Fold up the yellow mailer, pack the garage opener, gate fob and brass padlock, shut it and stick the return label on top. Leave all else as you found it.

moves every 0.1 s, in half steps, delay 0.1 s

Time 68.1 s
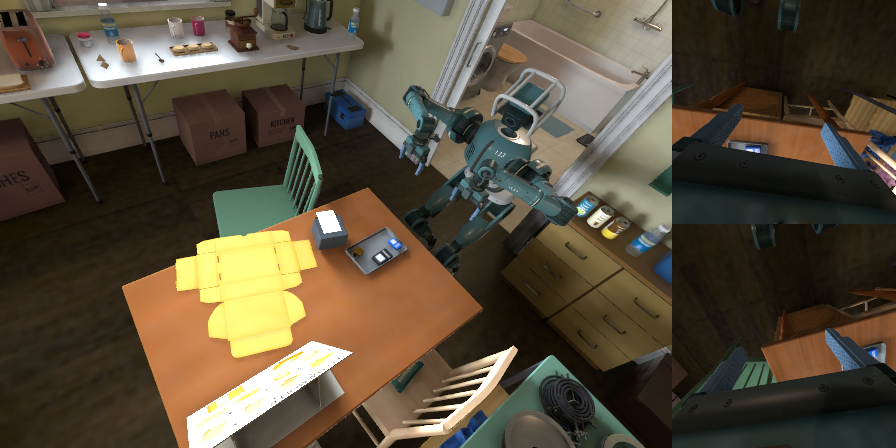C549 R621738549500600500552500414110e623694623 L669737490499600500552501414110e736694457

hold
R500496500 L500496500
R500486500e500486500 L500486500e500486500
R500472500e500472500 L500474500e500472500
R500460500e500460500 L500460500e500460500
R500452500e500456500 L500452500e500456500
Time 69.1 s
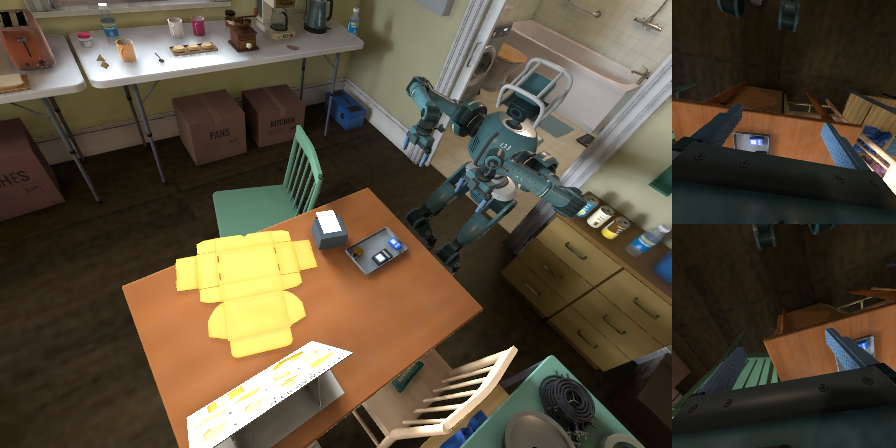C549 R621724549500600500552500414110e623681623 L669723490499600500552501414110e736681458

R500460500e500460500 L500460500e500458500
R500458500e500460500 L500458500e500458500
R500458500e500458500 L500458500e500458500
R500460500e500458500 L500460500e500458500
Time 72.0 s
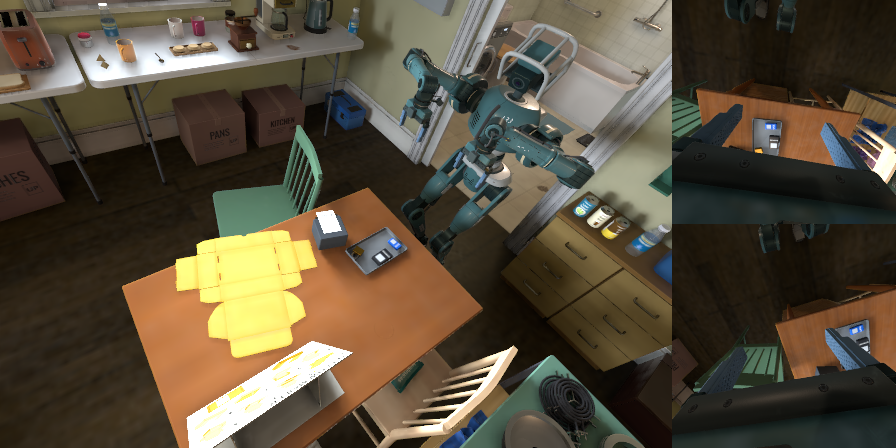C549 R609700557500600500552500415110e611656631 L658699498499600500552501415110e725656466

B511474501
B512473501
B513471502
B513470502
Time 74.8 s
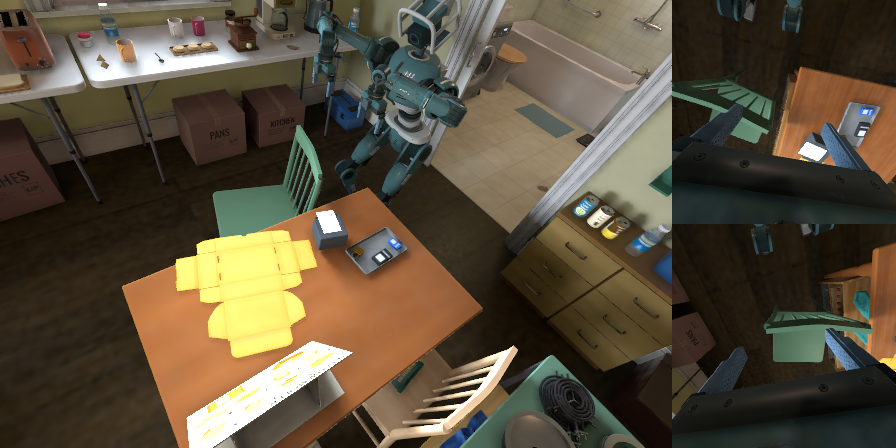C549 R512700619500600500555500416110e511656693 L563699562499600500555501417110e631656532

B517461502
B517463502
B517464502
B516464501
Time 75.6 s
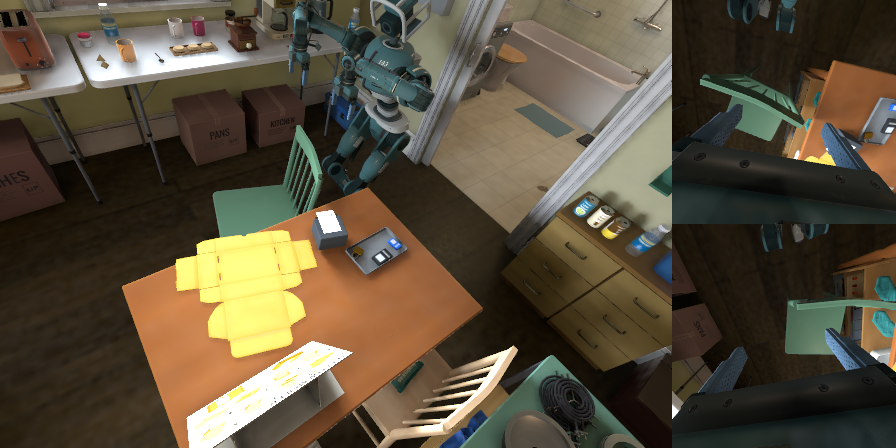C549 R484700636500600500556500417110e482656711 L535699580499600500556501417110e604656551

B513471501
B512472502
B511474502
B511476501
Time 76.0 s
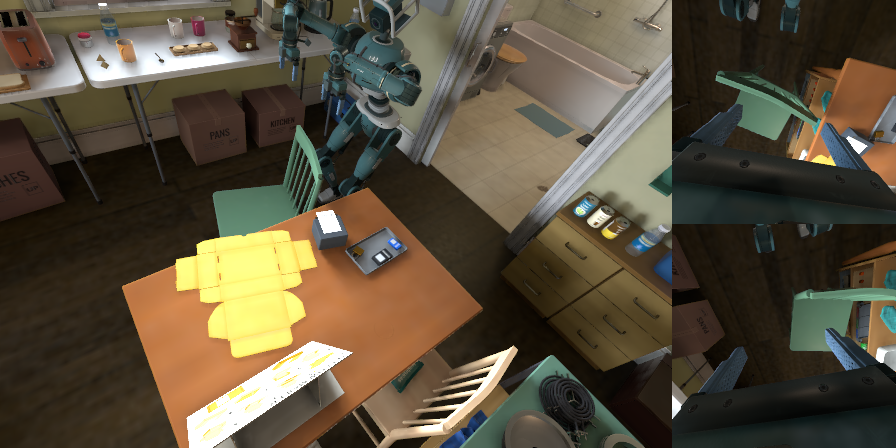C549 R473700643500600500556500417110e471656717 L524699587499600500556501417110e593656558

B510477501
B510479501
B509481501
B508483500
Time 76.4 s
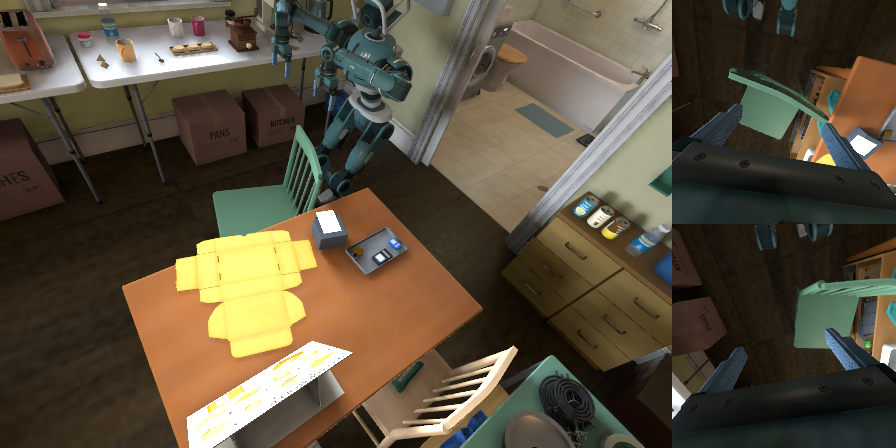C549 R464700648500600500557500418110e461656722 L515699592499600500557501418110e584656564

B506484501
B506486501
B505488501
B504490500
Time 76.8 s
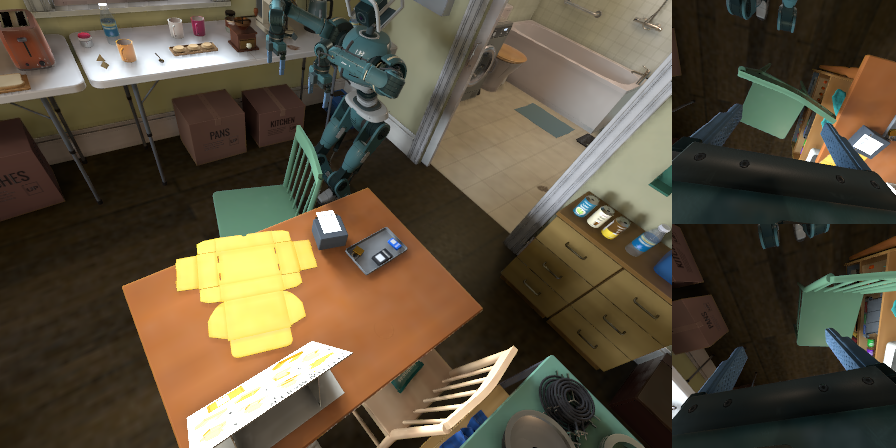C549 R458700652500600500557500418110e455656726 L509699596499600500557501418110e578656568

B503492500
B503494500
B502496500
hold
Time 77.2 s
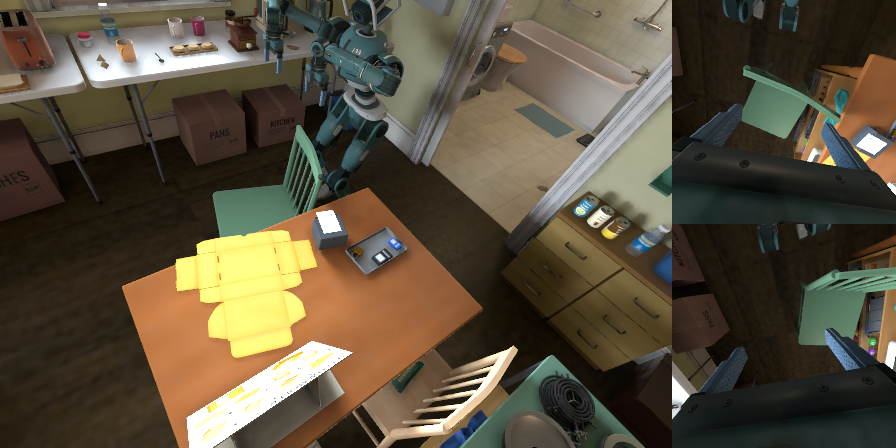C549 R454700654500600500557500418110e452656728 L506699598499600500557501418110e575656570

B501499501
B503496502
B507492503
B510487503
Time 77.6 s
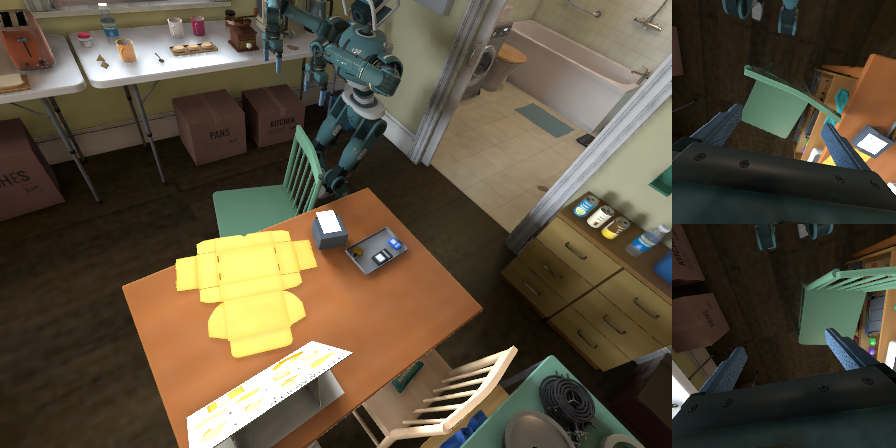C549 R454700654500600500557500418110e451656728 L506699598499600500557501418110e574656570

B513483504
B515480506
B518477507
B521474508
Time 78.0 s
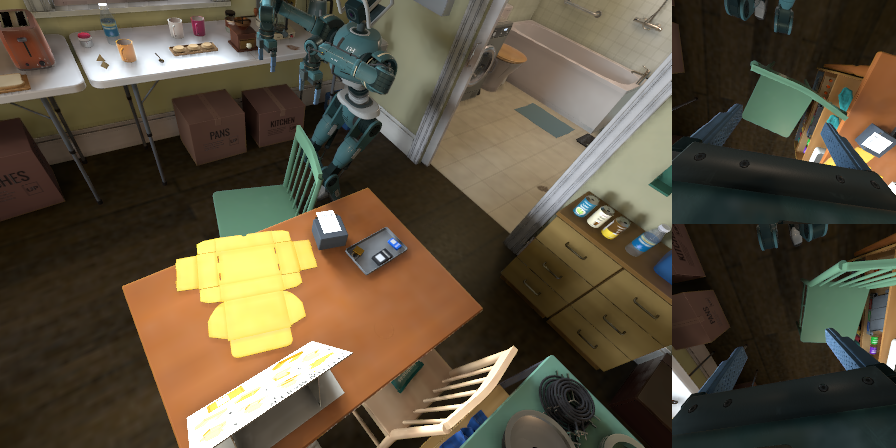C549 R446700655500600500558500419110e442656729 L499699600499600500558501419110e568656573

B523471508
B525469509
B527466510
B529464511
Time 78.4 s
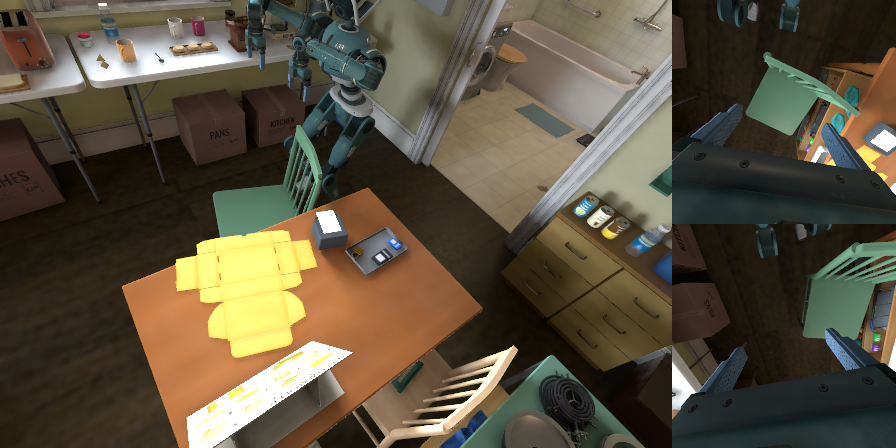C549 R433700656500600500560500420110e427656731 L487699602499600500560501420110e557656577

B530463511
B530462511
B531461512
B532460512
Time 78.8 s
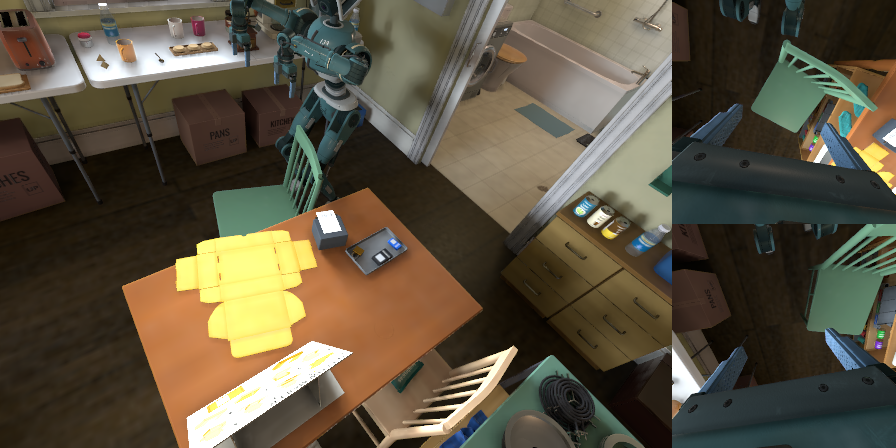C549 R415700658500600500562500422110e407656732 L470699605499600500562501422110e541656582

B532460512
B532460512
B531461512
B530462511
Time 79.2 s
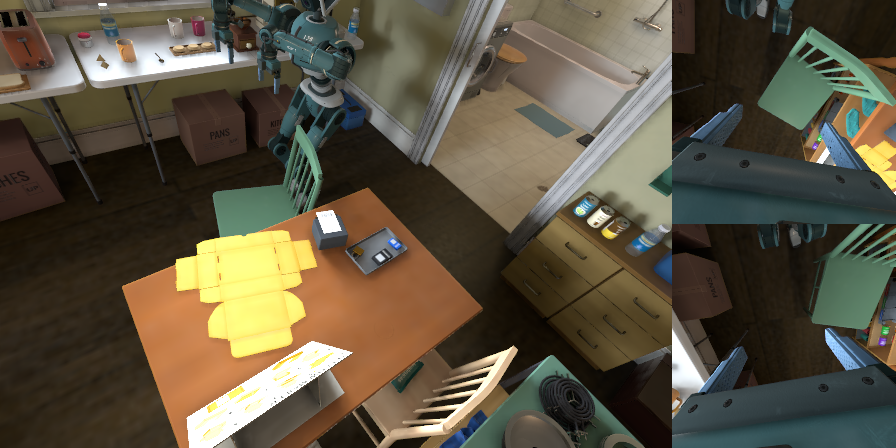C549 R396700658500600500565500424110e385656732 L453699608499600500565501424110e525656588

B528464510
B527466510
B526468510
B524470509
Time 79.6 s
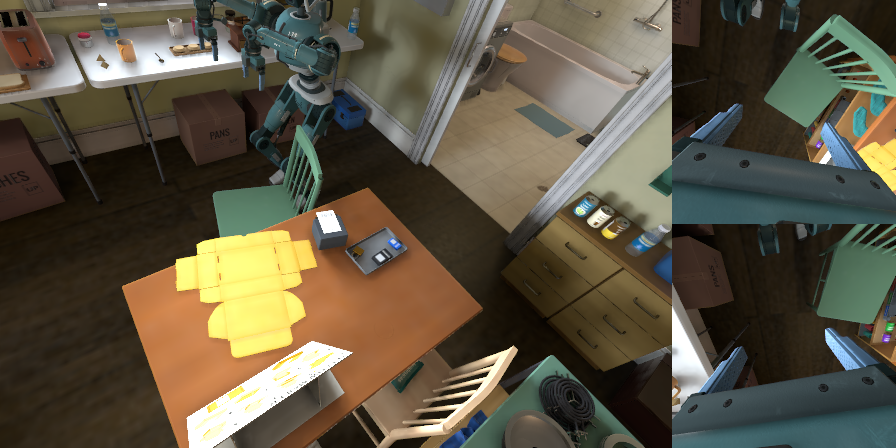C549 R378700659500600500568500426110e365656732 L437699611499600500568501426110e509656592

B521473508
B519476507
B517479506
B514483505
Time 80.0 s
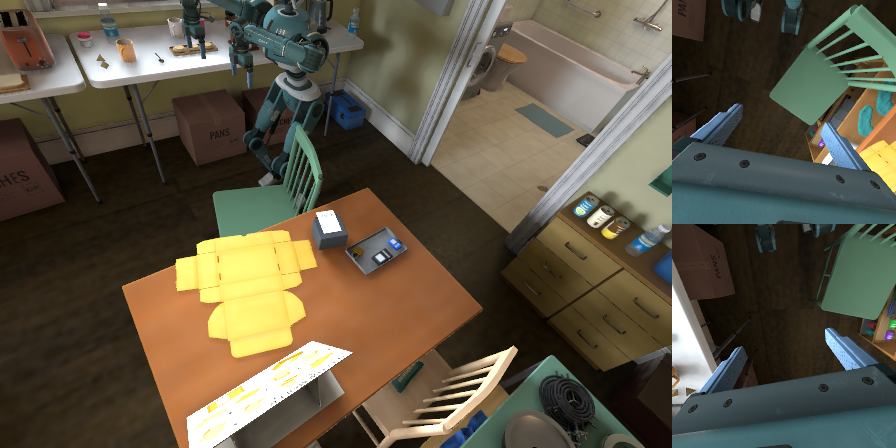C549 R365700659500600500569500428110e350656731 L425699612499600500569501428110e498656595

B511486504
B507490503
B504494502
B502497501
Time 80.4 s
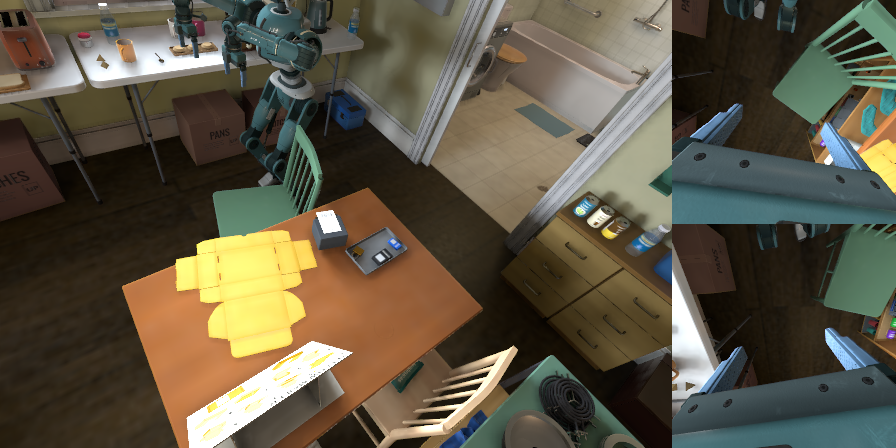C549 R358700658500600500570500429110e342656731 L418699612499600500570501429110e491656596

B505497501
B512495502
B520490503
B528486505
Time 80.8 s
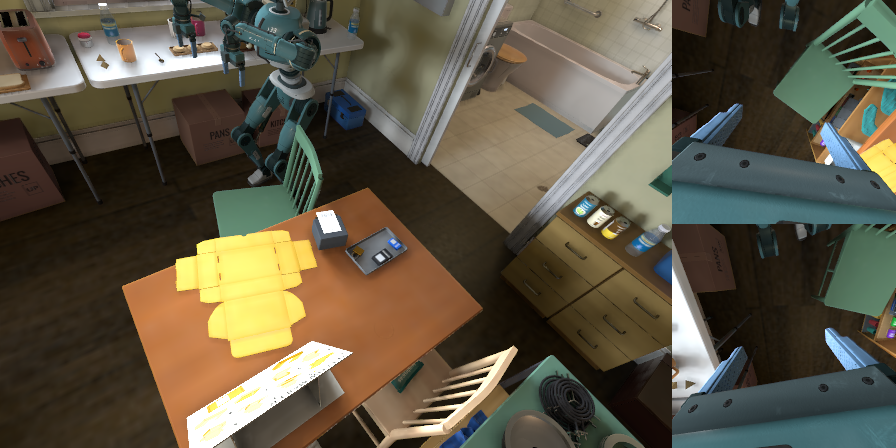C549 R356700657500600500571500429110e339656730 L417699612499600500571501429110e489656596

B536482507
B543479508
B548476509
B553474510
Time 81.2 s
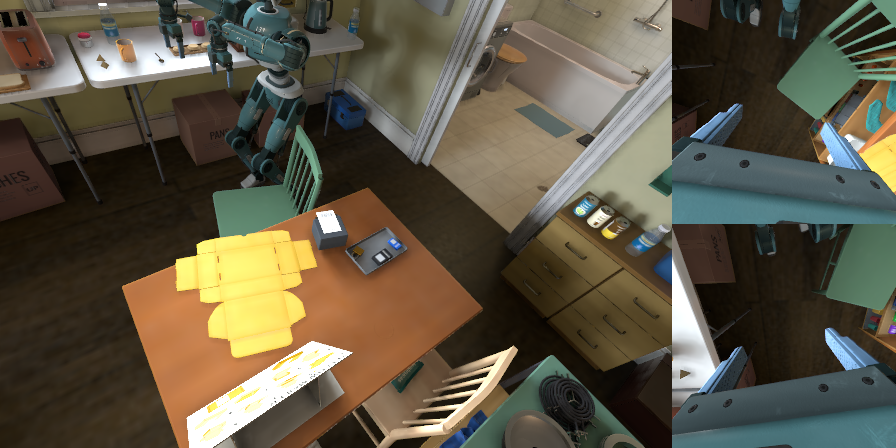C549 R342700650500600500572500430110e324656723 L404699606499600500572501430110e476656591

B557472510
B561470511
B564469512
B566468512
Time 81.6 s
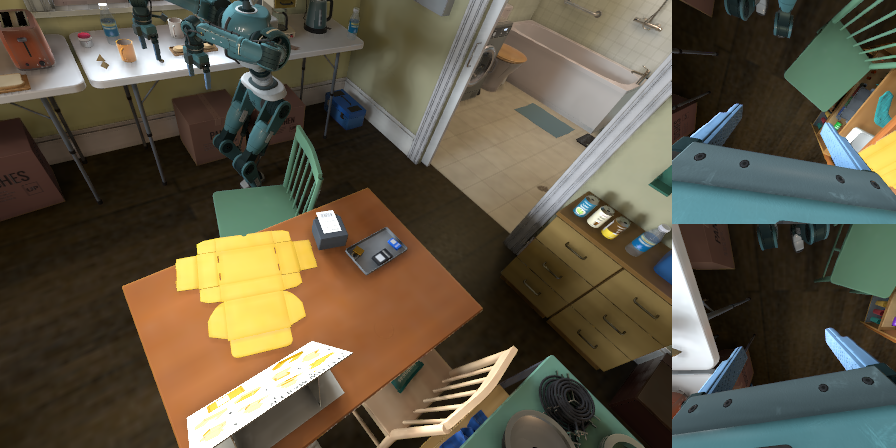C549 R319700638500600500574500433110e299656710 L382699596499600500574501433110e455656584

B565468512
B564468512
B563469511
B561470511
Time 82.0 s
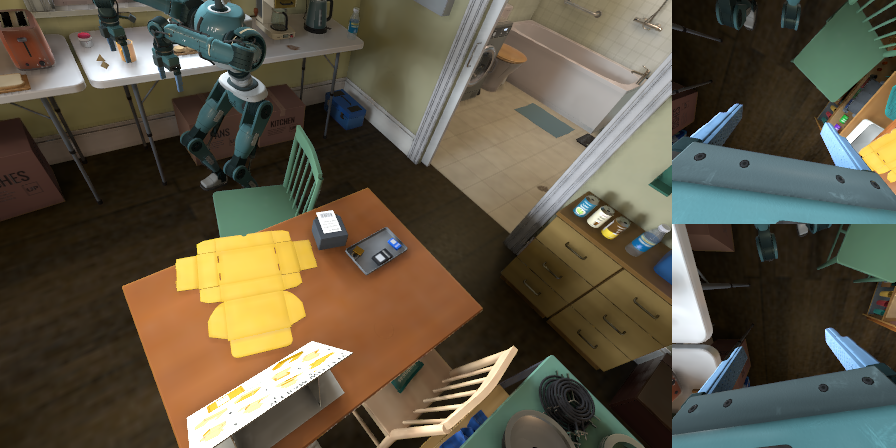C549 R292700623500600500576500435110e271656695 L357699583499600500576501435110e431656574

B557472510
B552474510
B547477509
B541480508
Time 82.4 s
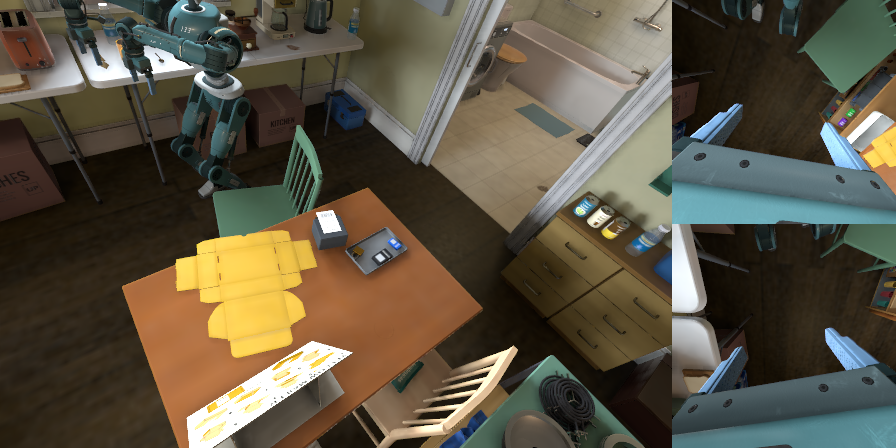C549 R270700610500600500578500438110e246656680 L335699571499600500578501438110e410656564

B534483506
B527487505
B519490503
B511494502
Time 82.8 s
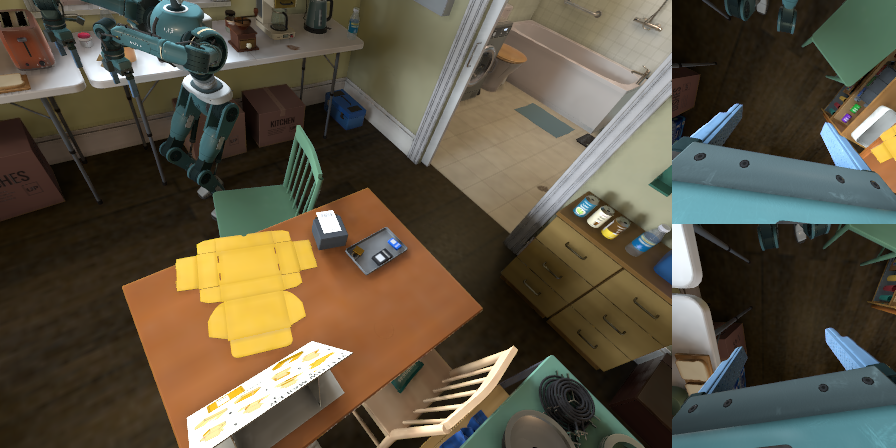C549 R256700601500600500579500439110e231656671 L323699563499600500579501439110e397656558

B505497503
B509498509
B519494521
B532490534
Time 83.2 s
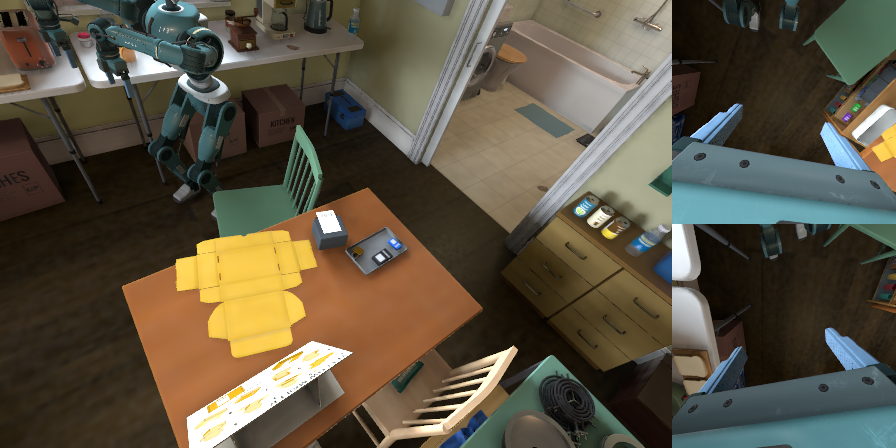C549 R254700598500600500580500440110e227656667 L321699561499600500580501440110e395656556

B543487546
B552485555
B559483562
B563482567
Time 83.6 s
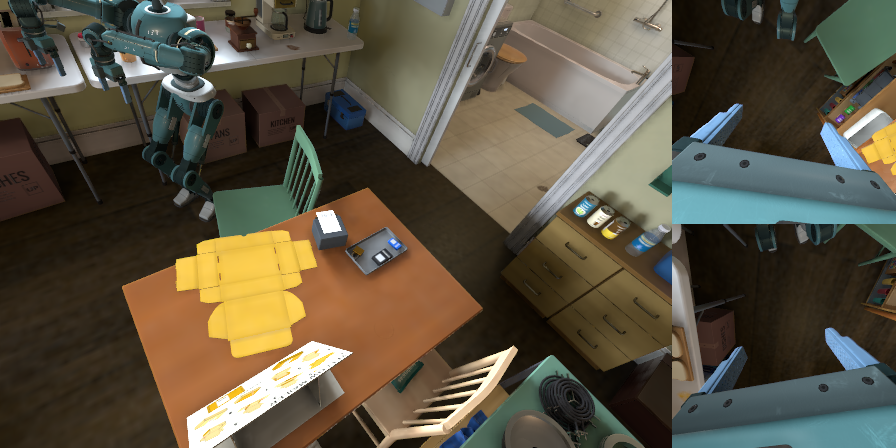C549 R250700576500600500587500450110e215656642 L321699548499600500587501451110e395656553

B564482569
B563483569
B561483566
B556484560
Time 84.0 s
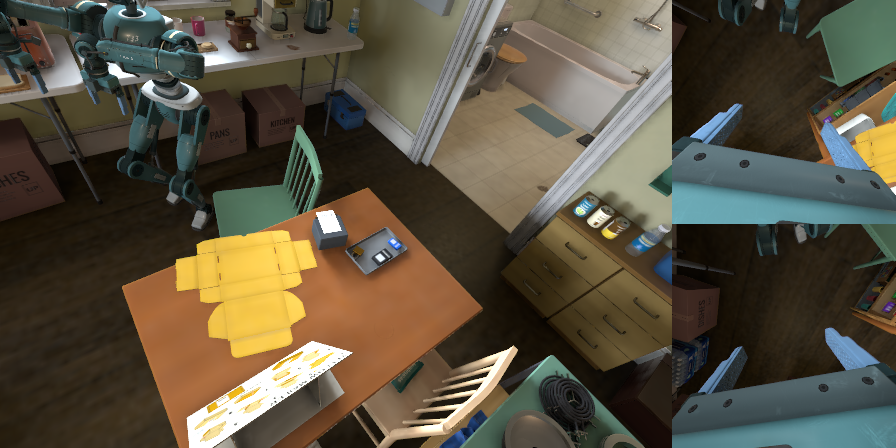C549 R249700541500600500595500469110e203656599 L325699528499600500595501469110e397656547

B548486552
B539489542
B528492531
B516495518
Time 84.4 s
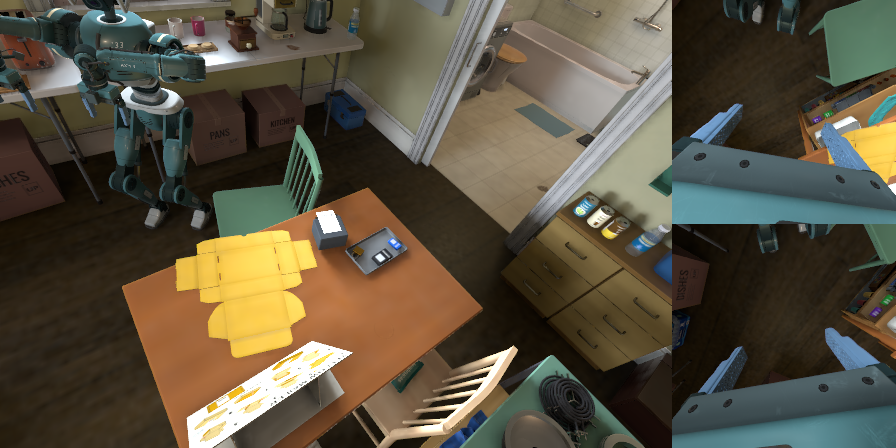C549 R254700513500600501599500484110e199656563 L331699512499600500599501484110e399656543

B507498509
B509499510
B519498523
B533497538
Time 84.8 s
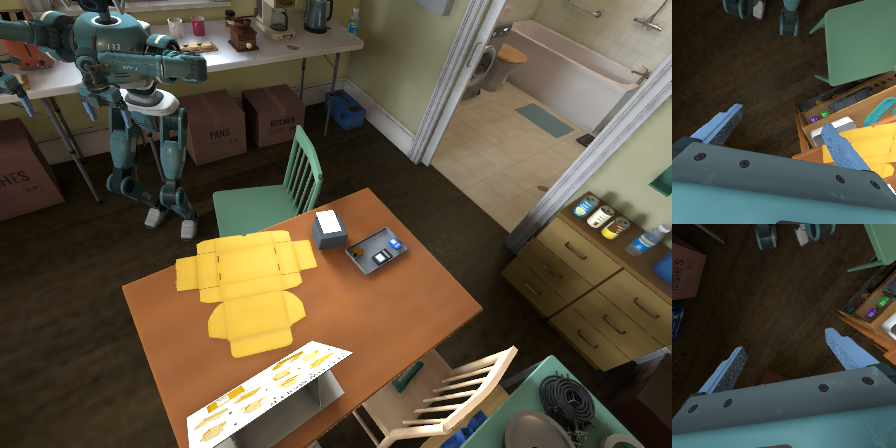C549 R257700507500600500599500488110e199656554 L333699509499600499599501488110e400656542

B545496551
B555496562
B561496570
B565496576
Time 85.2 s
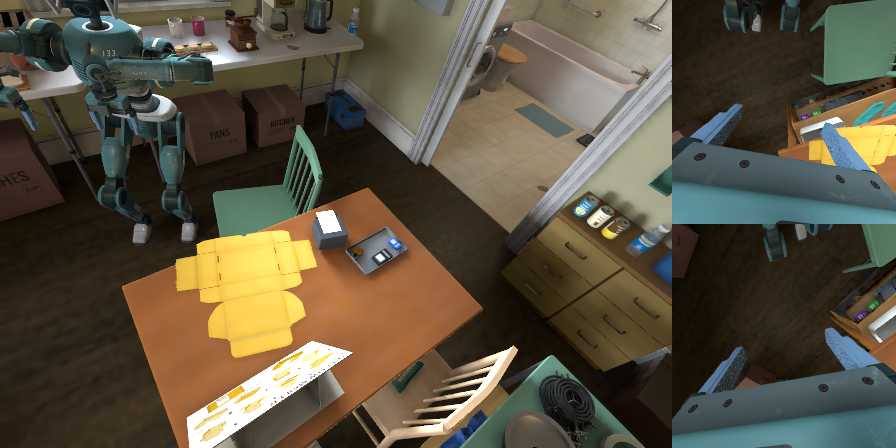C549 R269700485500600500600500502110e206656524 L345699498499600499600501502110e407656539

B567497577
B566497576
B562497572
B556497566
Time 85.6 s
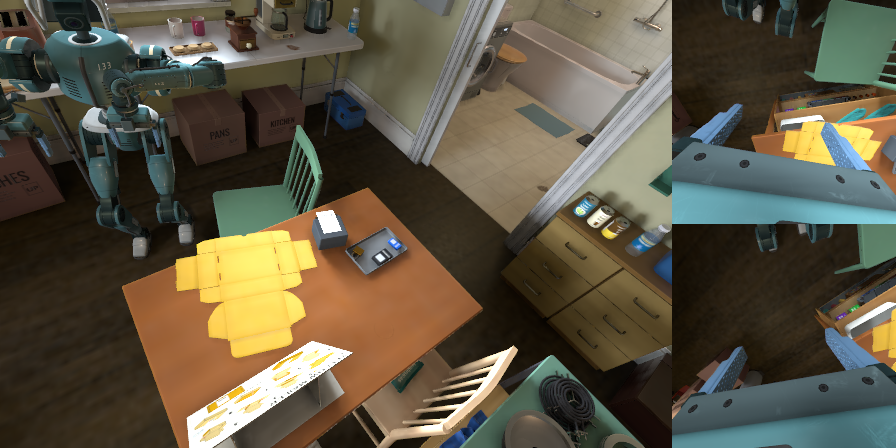C549 R296700454500600500597500524110e226656478 L367699483499600499597501524110e418656537

B548497556
B538497545
B527498532
B515499517
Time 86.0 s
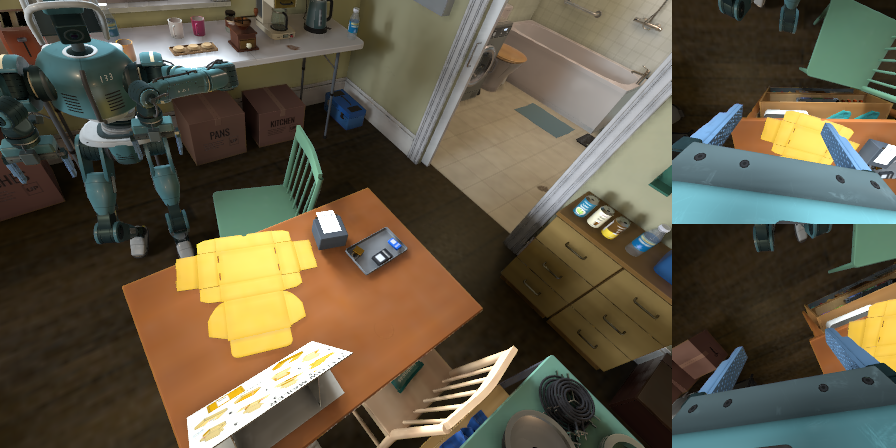C549 R321700435499600500592500540110e248656447 L386699475499600499592501540110e427656538

B509500507
B516501507
B530503514
B540504518
